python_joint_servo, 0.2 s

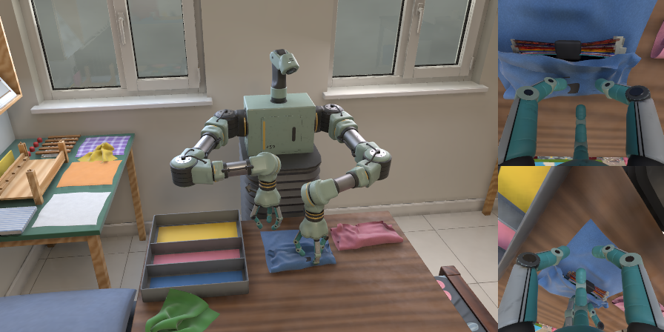R joints 85 30 -88 125 -134 113 134, 396 -94 71, 5 0 -100, -23 97 -1, 40, tips 0 -28 146, 24 14 146, -24 14 147. L joints 85 15 -91 81 -129 104 156, 548 37 40, 3 0 -100, -53 85 -1, 49, tips 0 33 146, 28 -16 147, -28 -17 147. Torso joints 242. Base. Camera 1643 -266 973, -88 8 -47, 10 100 -2
right.servo_j([1.488, 0.524, -1.533, 2.177, -2.337, 1.970, 2.346])
right.gripper.move(0.040)
right.move_thumb(0.000, -0.028, 0.146)
right.move_index(0.024, 0.014, 0.146)
right.move_middle(-0.024, 0.014, 0.147)
left.servo_j([1.489, 0.255, -1.594, 1.420, -2.248, 1.822, 2.731])
left.gripper.move(0.049)
left.move_thumb(0.000, 0.033, 0.146)
left.move_index(0.028, -0.016, 0.147)
left.move_middle(-0.028, -0.017, 0.147)
torso.move(0.242)
base.move(0.000, 0.000, 0.000)

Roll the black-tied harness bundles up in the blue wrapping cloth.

right.servo_j([1.486, 0.530, -1.535, 2.180, -2.324, 1.966, 2.323])
left.servo_j([1.486, 0.256, -1.592, 1.458, -2.257, 1.828, 2.764])
left.move_index(0.028, -0.017, 0.147)
